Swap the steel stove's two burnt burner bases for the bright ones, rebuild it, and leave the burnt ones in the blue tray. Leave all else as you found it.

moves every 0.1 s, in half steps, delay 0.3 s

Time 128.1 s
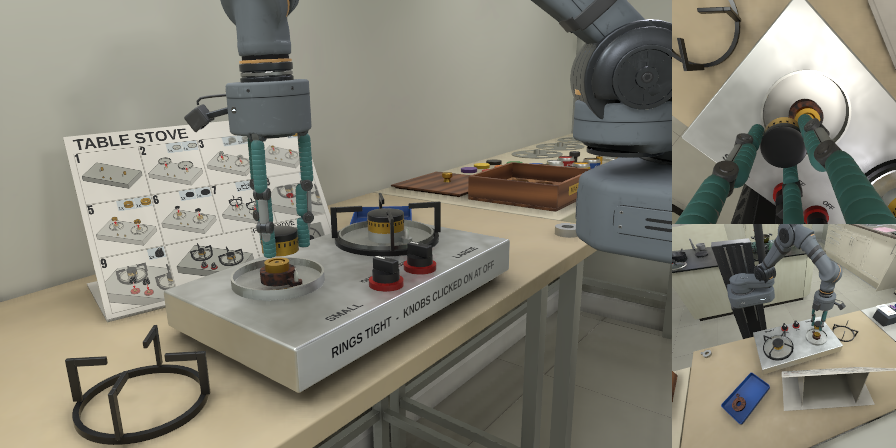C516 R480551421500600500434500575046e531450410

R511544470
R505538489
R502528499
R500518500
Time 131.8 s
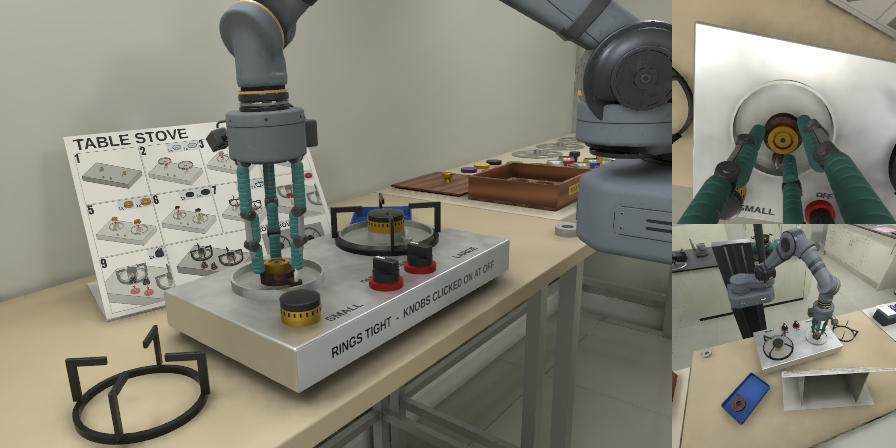C516 R477560432500600500485500599043e525457417

hold
hold
R500500500500490500500
R500500500500480500500
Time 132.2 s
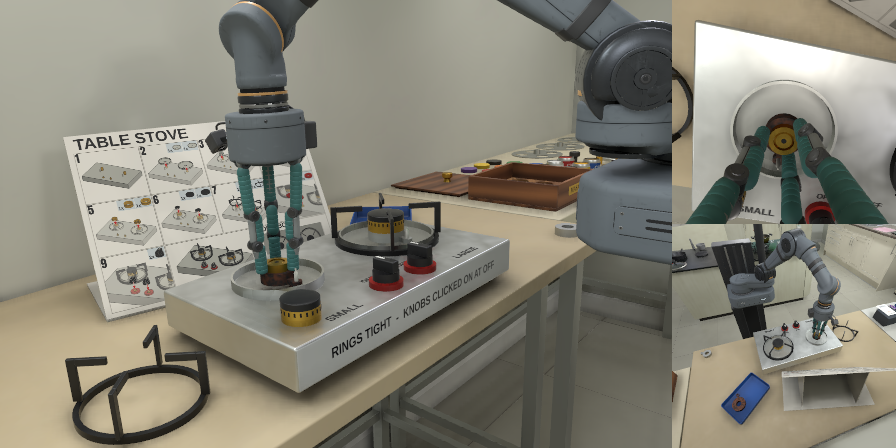C516 R477560432500600500484500599033e525457417

R500500500500464500500
R500500500501450502500
R501500502501444502500
R501500502500440500500
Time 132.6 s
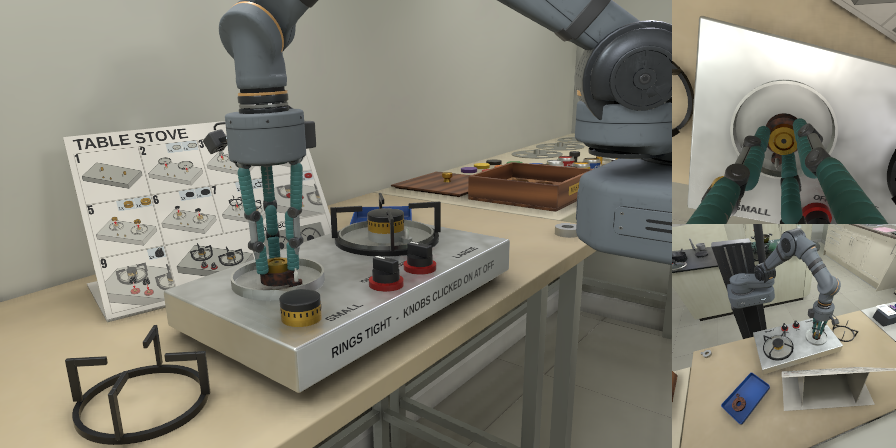C516 R477560432500600500478500598032e525457417

R501500502500422500500
R501500502500404500500
R501500502500394500500
R501500502500390500500e501496502
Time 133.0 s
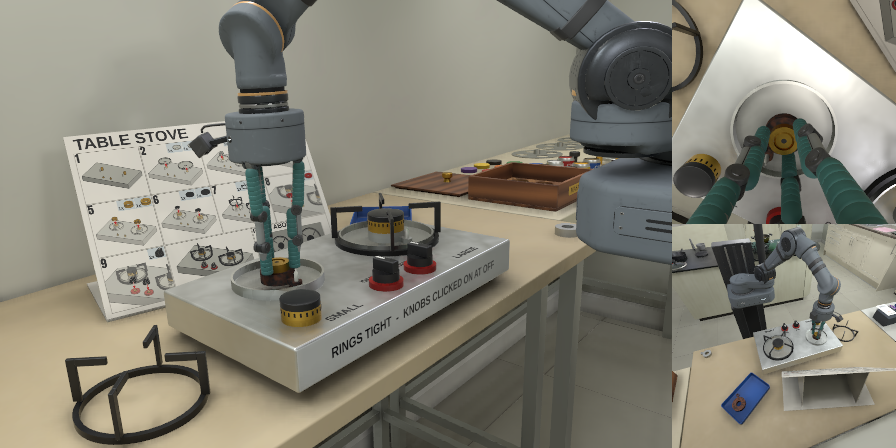C516 R477560432500600500442500581032e525456417

R501500502500390500500
R501500502500390500500
R501500502498390501500
R501500502498390501500
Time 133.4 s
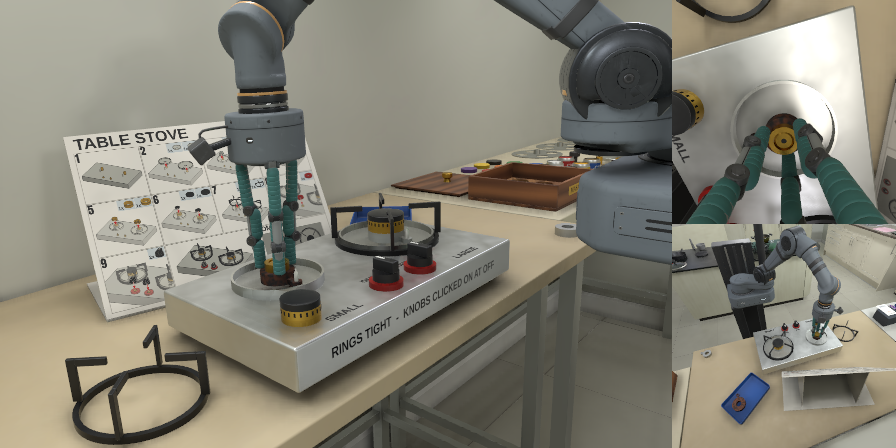C516 R477560432500600500402500519032e524455419

R501500502500392500500
R501500502500392500500
R501500502500390500500
R501500502500390500500
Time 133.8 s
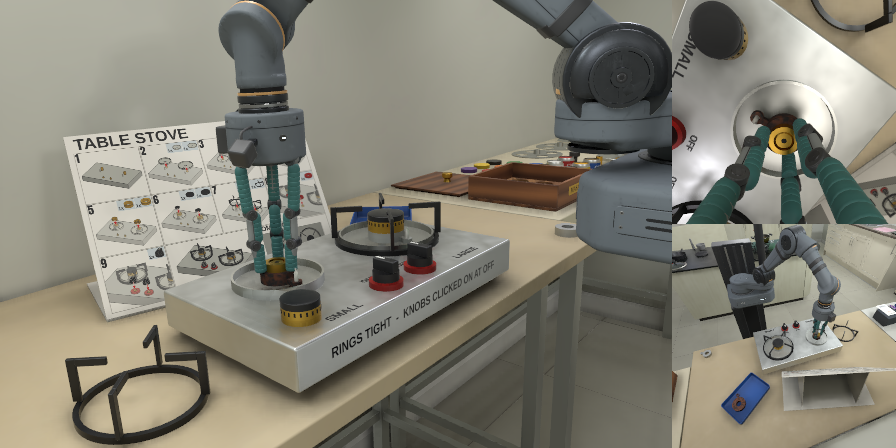C516 R477560432500600500419500441032e524454420

R501500502500392500500
R501500502498392501500
R501500502498390501500
R501500502500390500500
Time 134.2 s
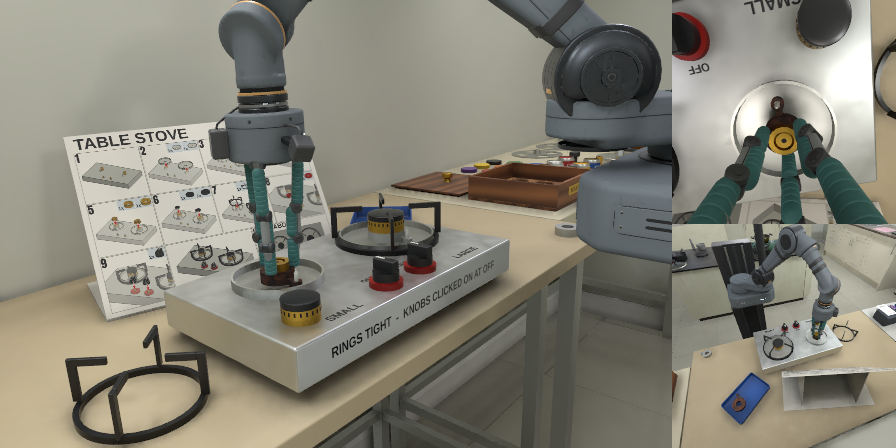C516 R477560432500600500487500401032e524452422

R501498502500390500500
R501498502500390500500
R501498502500392500500e501498504
R501498502500392500500
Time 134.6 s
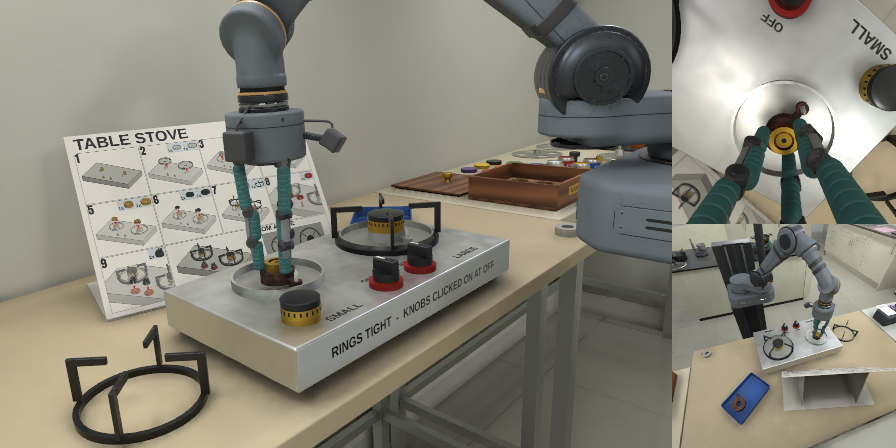C516 R477560432500600500563500422032e524452425

R503498500500390500500
R503498500500396500510
R503500500500432500505
R503500500500470500500
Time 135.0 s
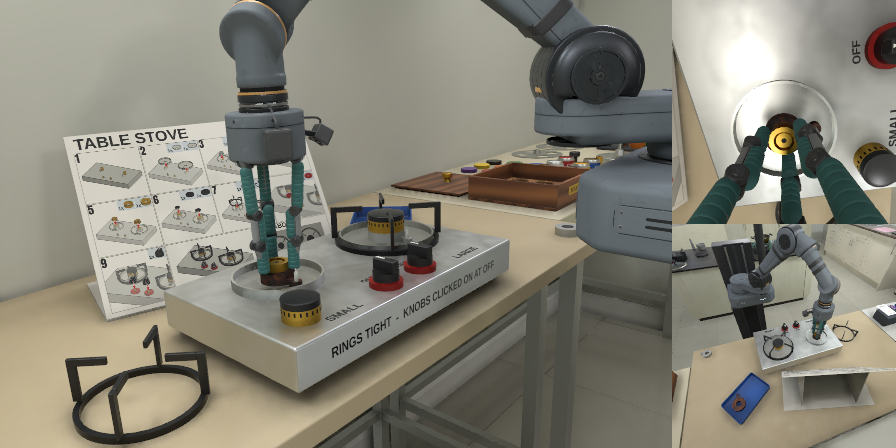C516 R477560432500600500600500491032e524451426

R500498500498490501500
hold
R498500501
hold
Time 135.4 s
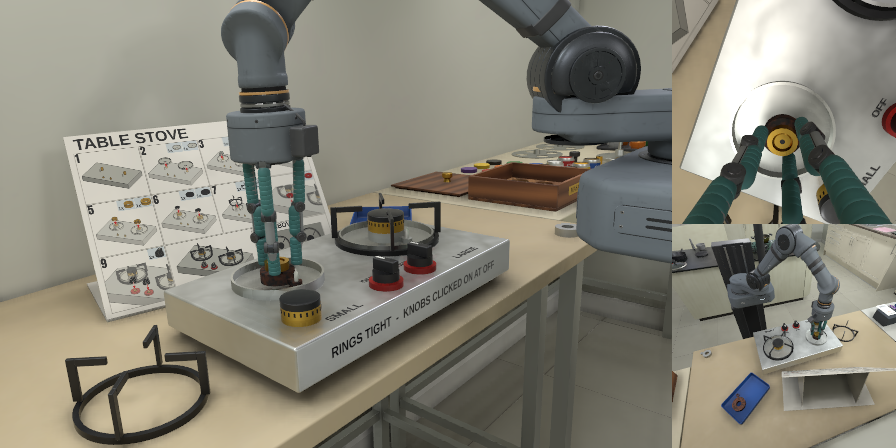C516 R477560432500600500591500542037e524451428

hold
hold
R499500498502546499500
R499500498502592499500
R500500500500610500500
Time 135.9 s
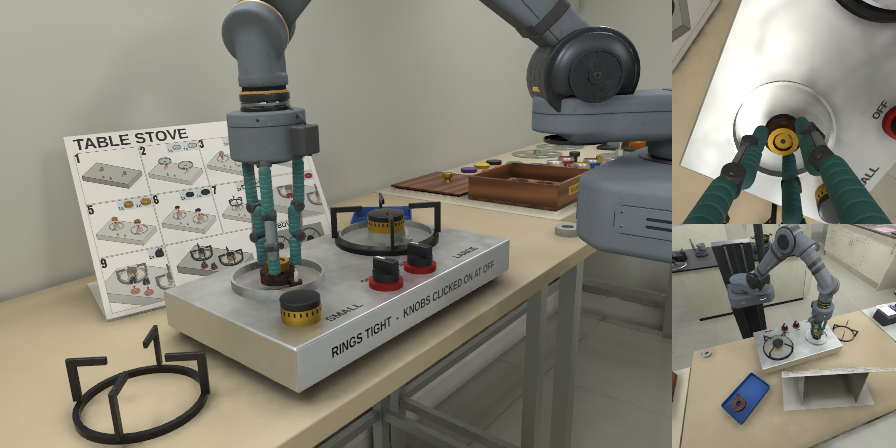C516 R477560432500600500590500543037e524451428

R500500500500612500500
R500500500500612500500
R500500500500612500500
R500500500500612500500e501504484
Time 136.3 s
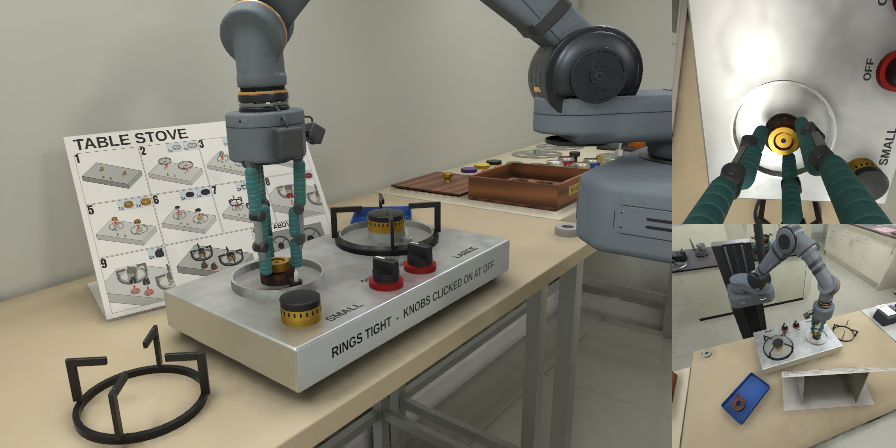C516 R477560432500600500600500491037e524451427

R500500500500612500500
R500500500500614500500
R500500500500612500500
R500500500500612500500
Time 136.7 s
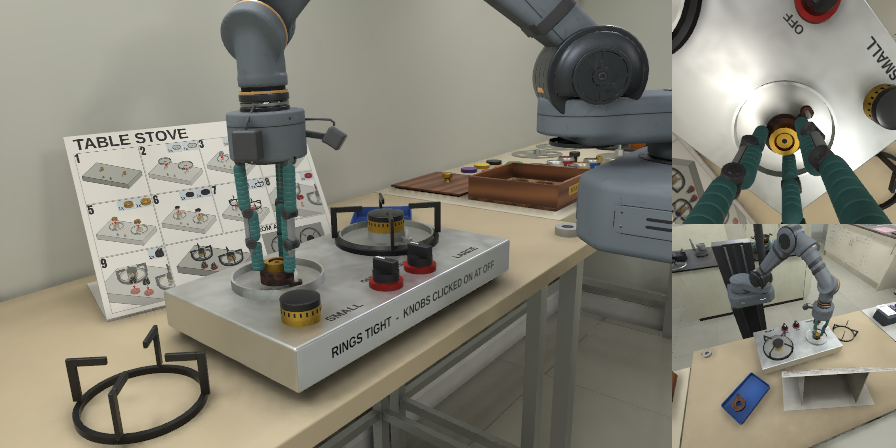C516 R477560432500600500561500420037e524452425

R500500500500612500500
R500500500500612500500
R500500500500612500500
R500500500499612498500
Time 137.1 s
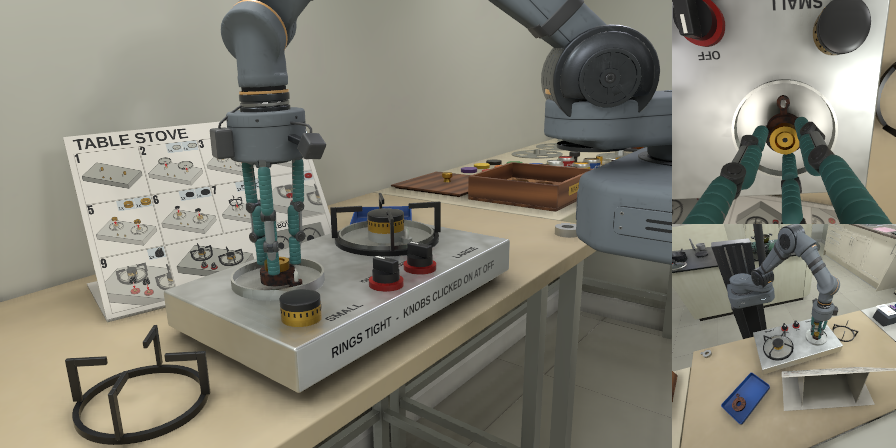C516 R477560432500600500481500402037e524452422

R500500500500612500500
R500500500500612500500
R499500498500612500500
R500500500500614500500
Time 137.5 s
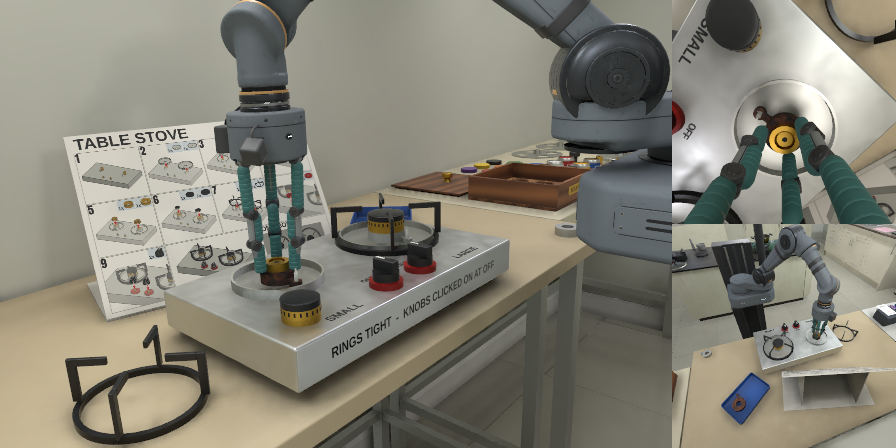C516 R477560432500600500415500448037e524453421

R500500500502612499500e501512484
R500500500502612499500
R499500498500612500500
R500500500500612500500
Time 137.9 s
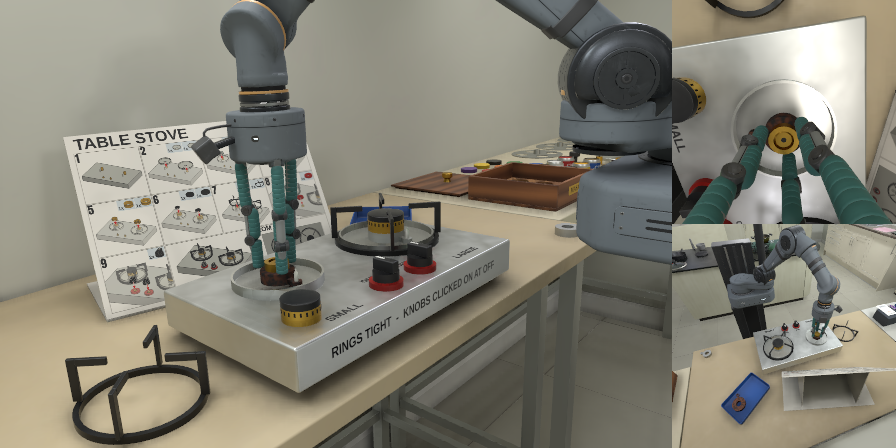C516 R477560432500600500404500528037e525454419

R501500502500606500463
R500500500500570500500
R499500498500530500500
hold
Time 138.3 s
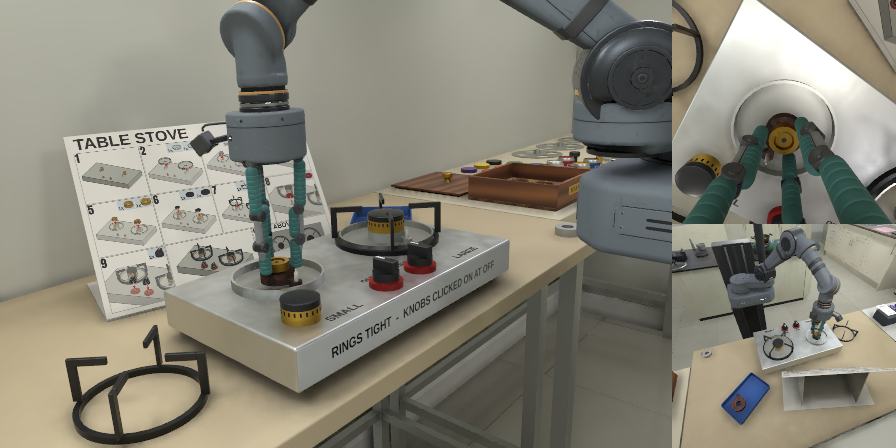C516 R477560432500600500456500590037e525456417

R501500502500502500500
hold
hold
hold
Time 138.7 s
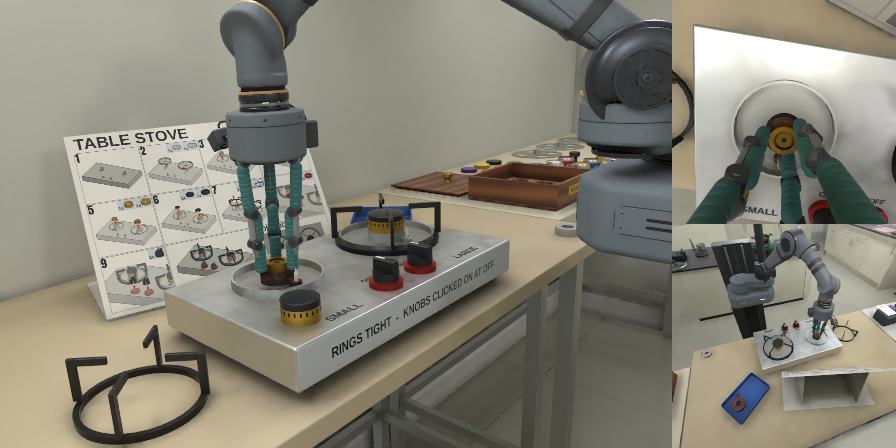C516 R477560432500600500488500599032e526457416

hold
R500500500500454500500
R500500500500408500500
R501500502500390500500
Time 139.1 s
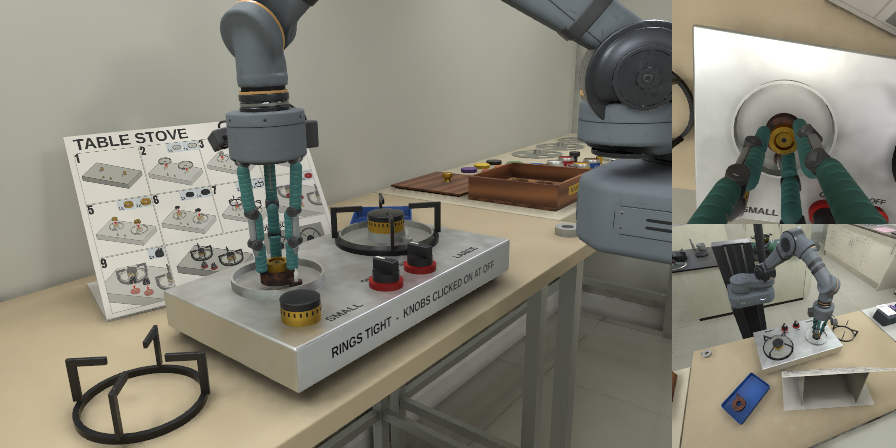C516 R477560432500600500488500599032e526457416

R501500502500388500500
R501500502500386500500
R501500502501386502500
R501500502501388502500
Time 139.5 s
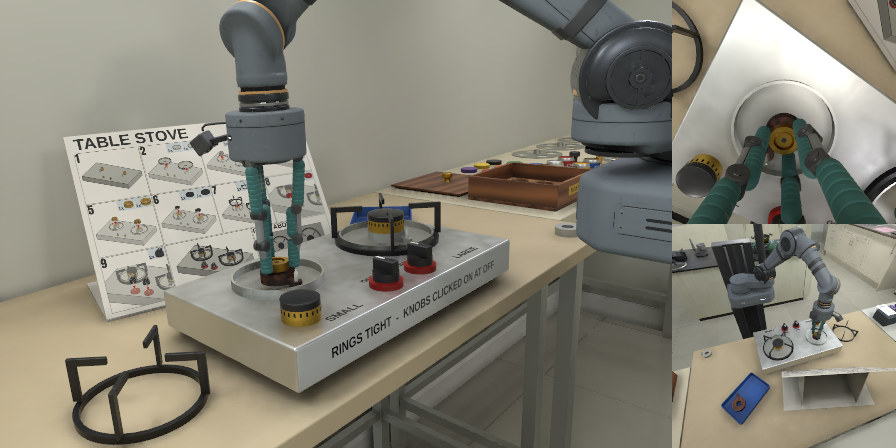C516 R477560432500600500439500580031e525456417

R501500502500388500500
R501500502500388500500e500498503
R501500502500388500500
R501500502501388502500
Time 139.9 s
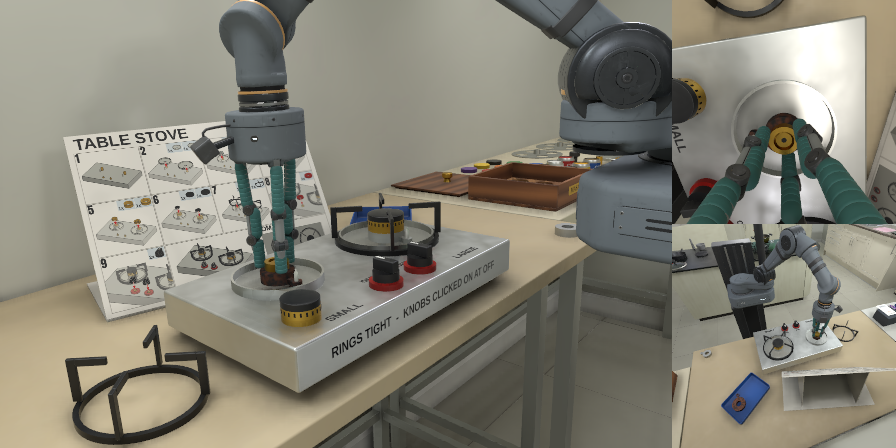C516 R477560432500600500400500508031e525454419

R501500502500386500500
R501500502500386500500
R501500502500388500500
R501500502500388500500
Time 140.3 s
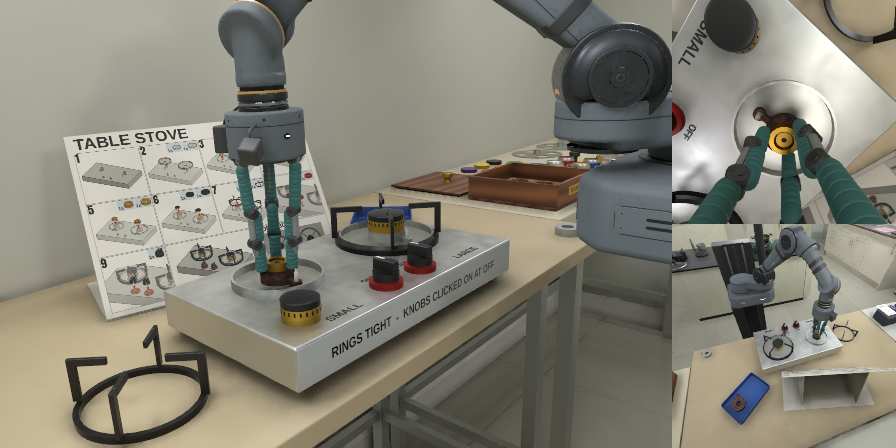C516 R477560432500600500427500432031e524453420

R501500502500388500500
R501500502500388500500
R501500502498386501500
R501500502498388501500
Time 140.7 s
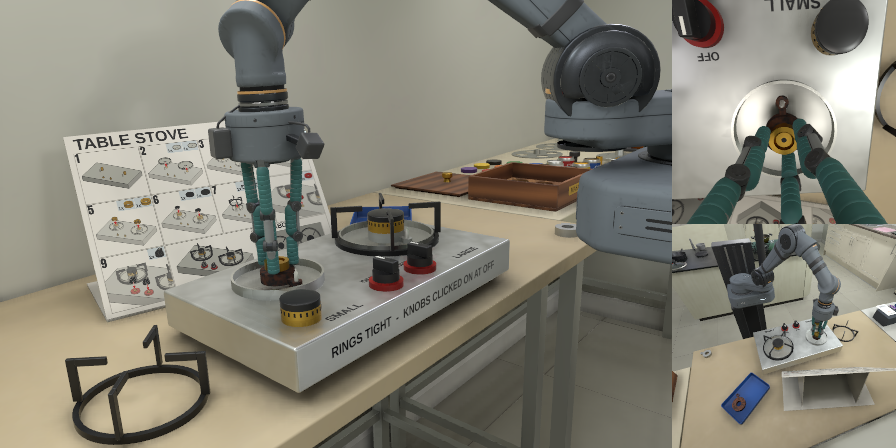C516 R477560432500600500501500400031e524452423

R501500502500388500500
R503500500500388500500
R503500500500388500500
R503500500500388500500
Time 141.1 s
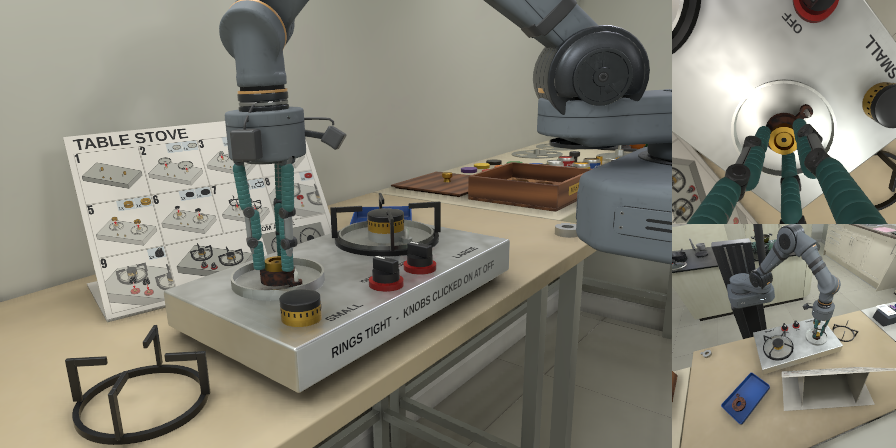C516 R477560432500600500575500434031e524452425

R503500500500394500510e502500503
R503500500500430500506
R500500500500468500500
hold
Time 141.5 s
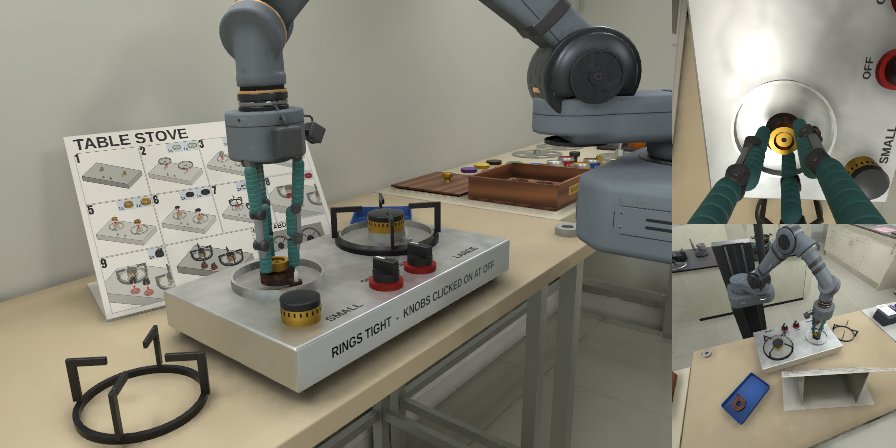C516 R477560432500600500599500511031e524451428

hold
hold
hold
hold
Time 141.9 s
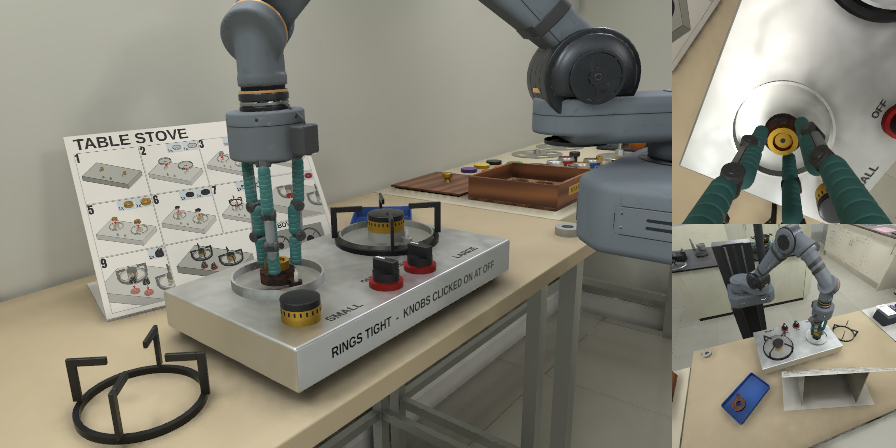C516 R477560432500600500590500543038e524452428

R500500500500546500500
R500500500500590500500
R500500500500610500500
R500500500500612500500
R500500500500612500500
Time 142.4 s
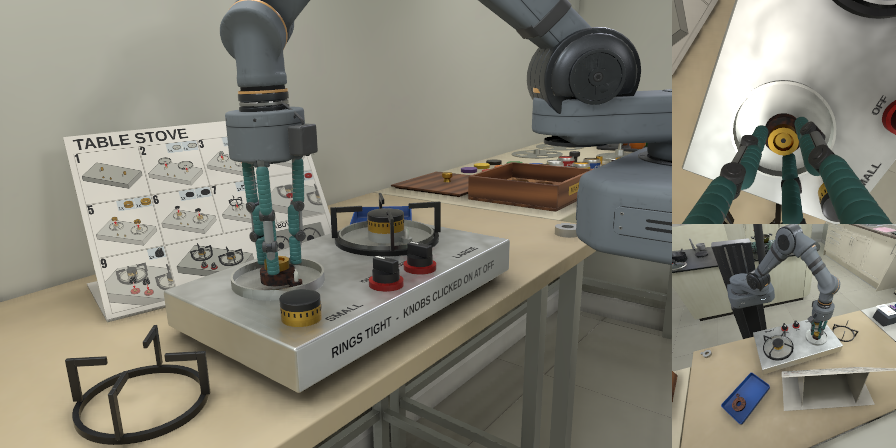C516 R477560432500600500595500531038e524452427

R500500500500612500500
R500500500500612500500
R500500500500612500500
R500500500500612500500
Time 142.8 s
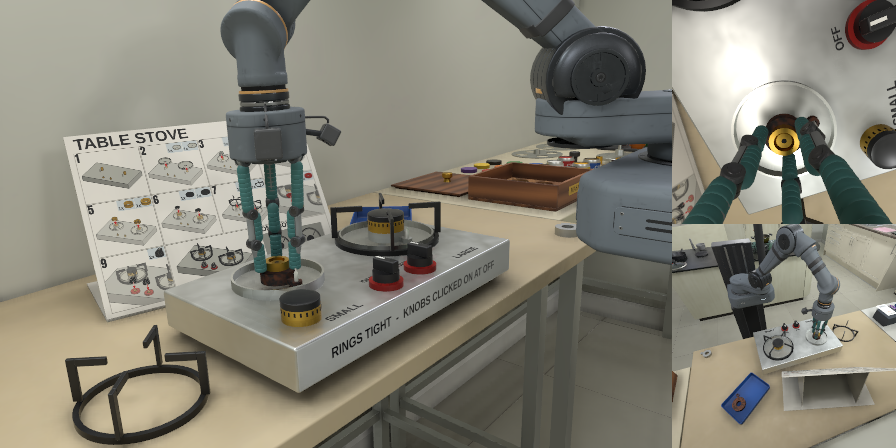C516 R477560432500600500588500452038e524451426

R500500500500612500500e500506483
R500500500500612500500
R500500497499612498500
R498500501500612500500
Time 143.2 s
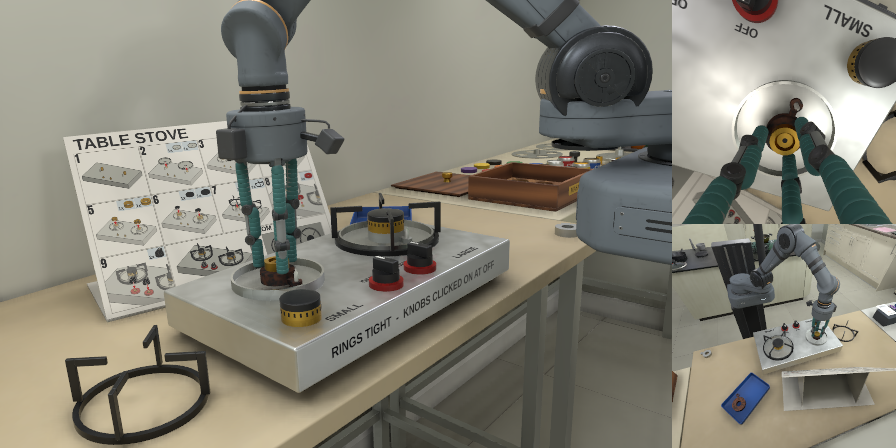C516 R477560432500600500523500403038e524452424

R500500503502612499500
R500500500502612499500
R499500498500612500500
R500500500500612500500
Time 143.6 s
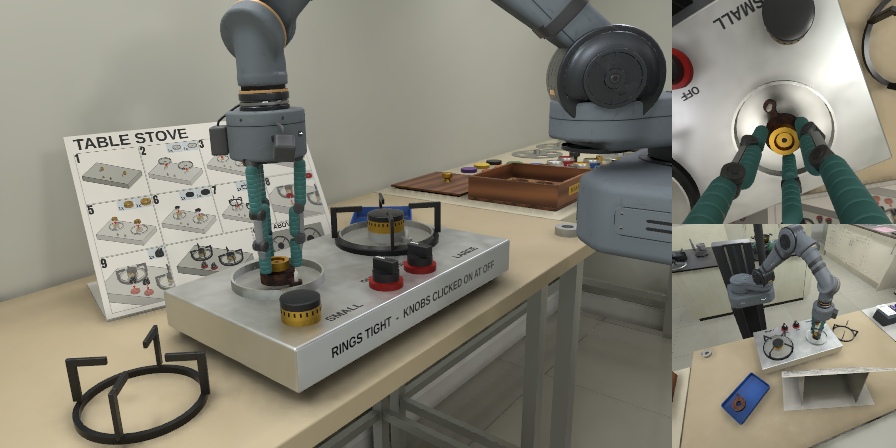C516 R477560432500600500443500418038e524453421

R500500500500614500500
R500500500500612500500
R500500500500612500500
R500500500500612500500
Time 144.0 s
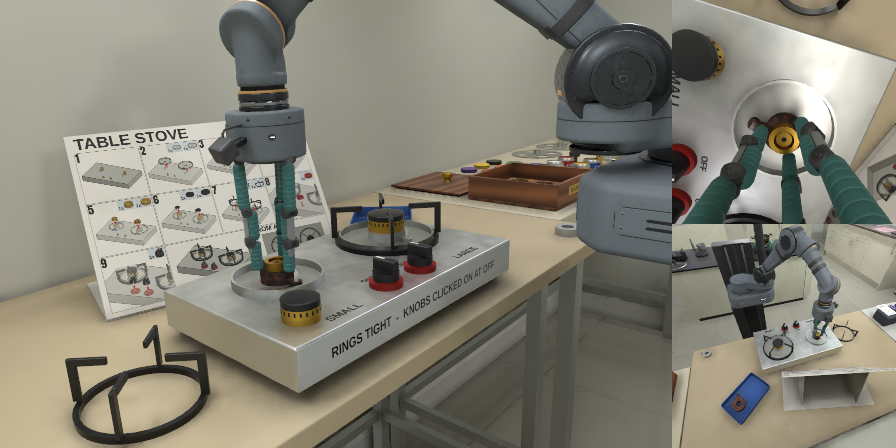C516 R477560432500600500401500487038e525454420

R500500500500612500500
R500500500502612499500
R500500500502606499463e502512486
R500500500500570500500
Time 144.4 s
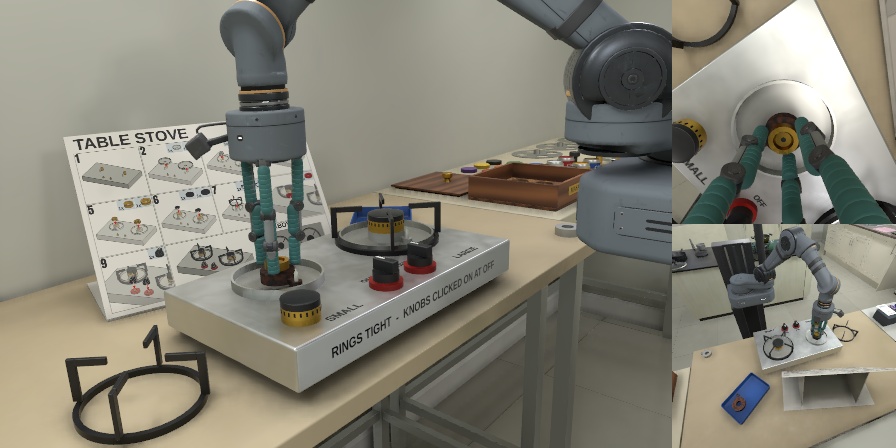C516 R477560432500600500424500565038e525455418

R500500497500532500500
R500500500
hold
hold
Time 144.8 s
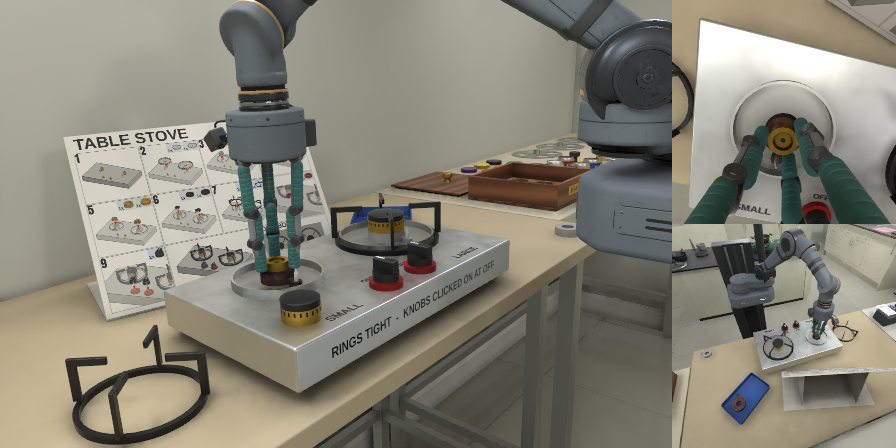C516 R477560432500600500484500599033e526457416

hold
hold
R500500500500454500500
R500500500500408500500
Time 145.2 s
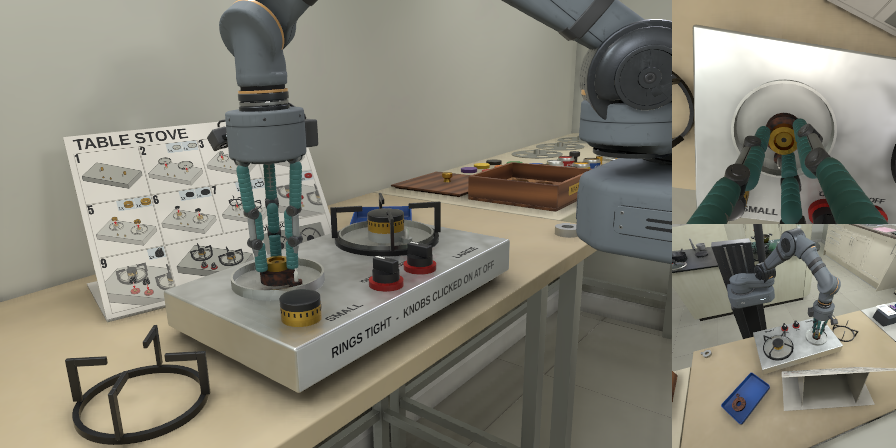C516 R477560432500600500488500599032e526457416

R501500502500390500500
R501500502500388500500
R501500502500388500500
R501500502500388500500
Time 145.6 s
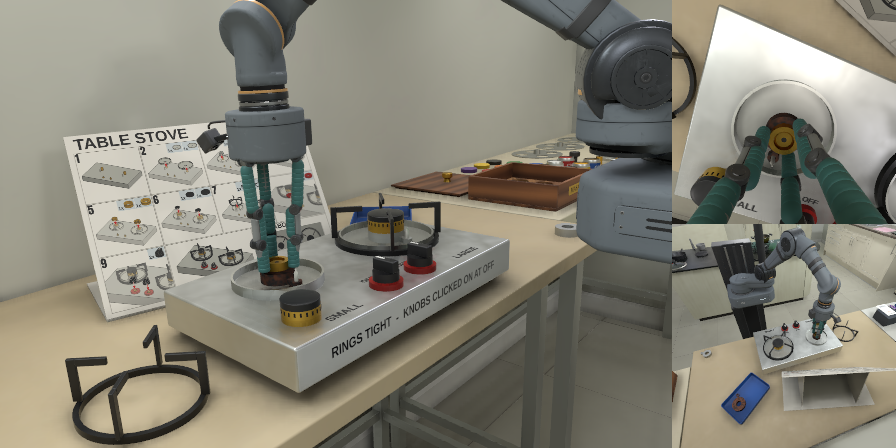C516 R477560432500600500457500590032e525456417

R501500502500388500500
R501500502500386500500
R501500502500386500500
R501500502500388500500
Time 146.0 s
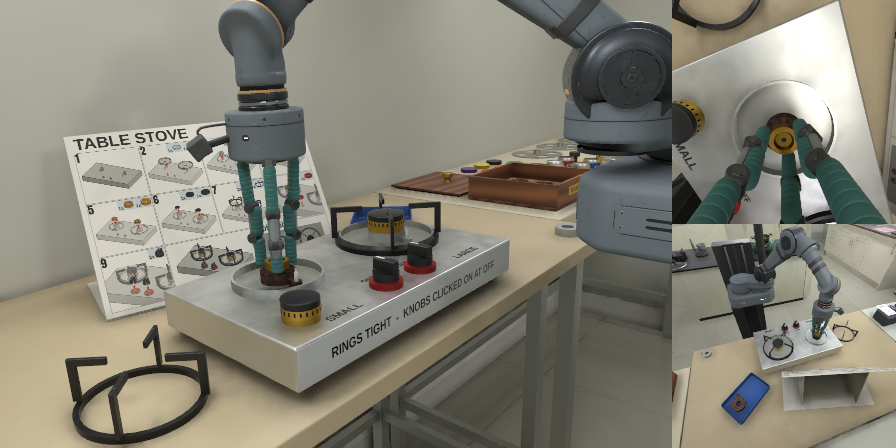C516 R477560432500600500404500529032e525455418

R501500502498388501500
R501500502498388501500e503496505
R501500502500388500500
R501500502500388500500
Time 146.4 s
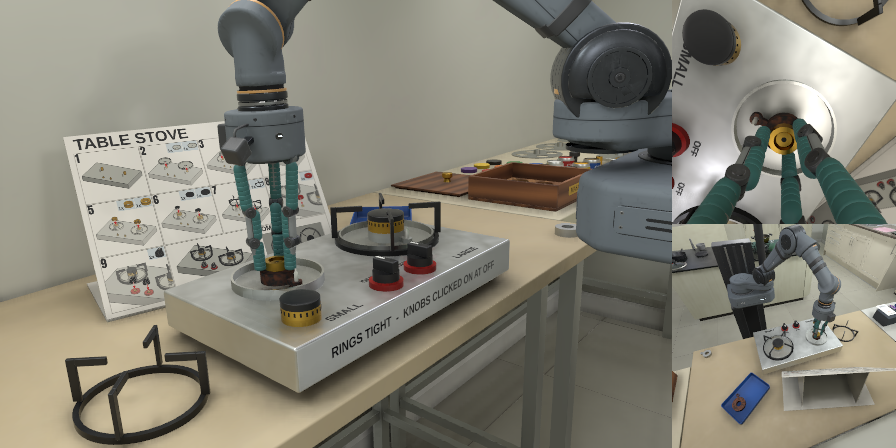C516 R477560432501600500414501448032e524453420

R501500502500388500500
R501500502500388500500
R501500502500388500500
R501500502500388500500
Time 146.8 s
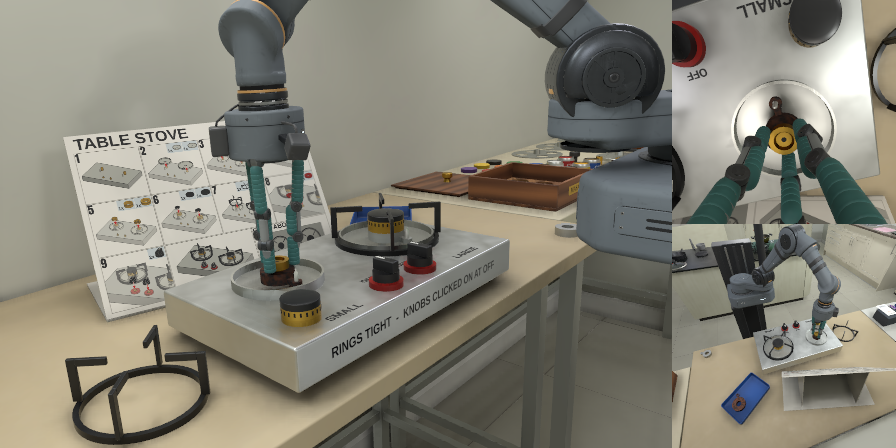C516 R477560432500600500481500402032e524452422

R501500502498386501500
R501500502498386501500
R501500502500388500500
R501500502500388500500
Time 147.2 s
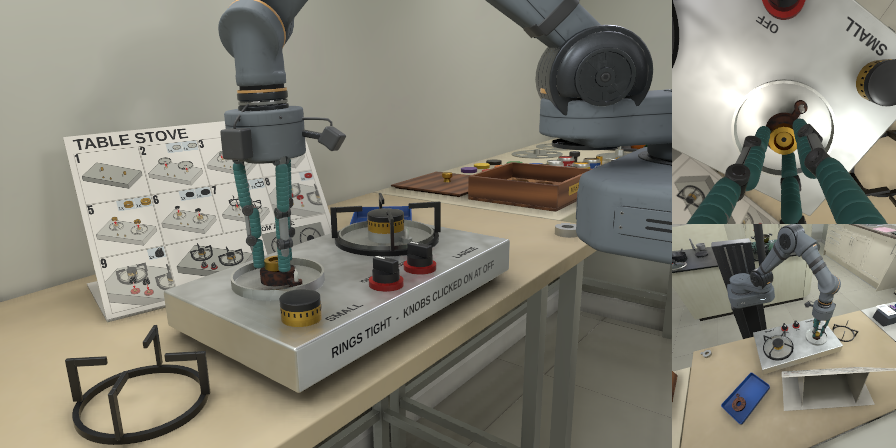C516 R477560432500600500559500420032e524452424

R503500500498388501500
R503500500500394500510
R503500500500430500506
R503500500500470500500
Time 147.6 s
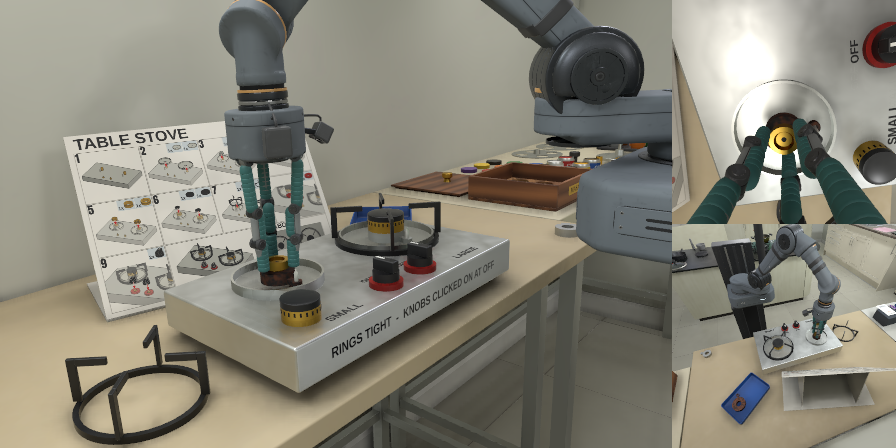C516 R477560432500600500600500491032e524451427

R499498498498492501500
R497500500
hold
hold
